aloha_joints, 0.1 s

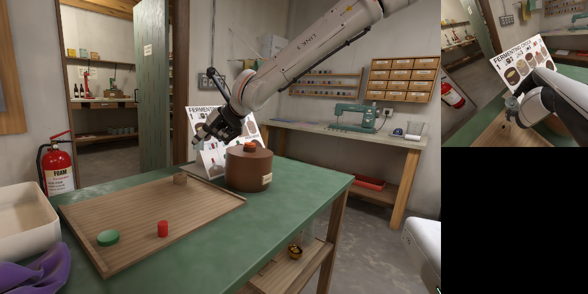R joints 4 21 108 105 -37 -3, 771 -159 172, 70 4 -71, 6 -100 0, 16, tips 22 40 176, 21 93 178, 9 62 92, -14 59 82, -30 58 74. Torso joints 461. Camera 418 526 341, 36 -90 -25, -92 -38 5
[0.073, 0.361, 1.880, 1.825, -0.644, -0.047, 0.12, 0.022, 0.040, 0.176, 0.021, 0.093, 0.178, 0.009, 0.062, 0.092, -0.014, 0.059, 0.082, -0.030, 0.058, 0.074, 0.461]

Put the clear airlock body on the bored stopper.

[0.091, 0.263, 1.952, 1.933, -0.721, -0.071, 0.01, 0.023, 0.050, 0.174, 0.023, 0.083, 0.175, 0.009, 0.063, 0.090, -0.014, 0.059, 0.081, -0.031, 0.059, 0.072, 0.461]
